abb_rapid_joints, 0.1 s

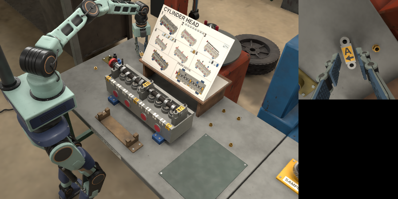R joints -29 80 -45 43 48 69 111, 691 165 53, 0 0 -100, 92 -39 0, 36. Torso joints 428. Base. Camera -246 -980 1120, 46 53 -71, 75 -66 0
MoveAbsJ [-29.0,80.4,-44.9,43.5,48.3,69.0,110.9], vmax, fine, tool0;
g_MoveTo 35.6;
Set_torso [427.5];
Set_base [0.0,0.0,0.0];

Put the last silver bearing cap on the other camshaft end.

MoveAbsJ [-28.8,81.3,-44.5,43.2,48.5,68.1,110.9], vmax, fine, tool0;
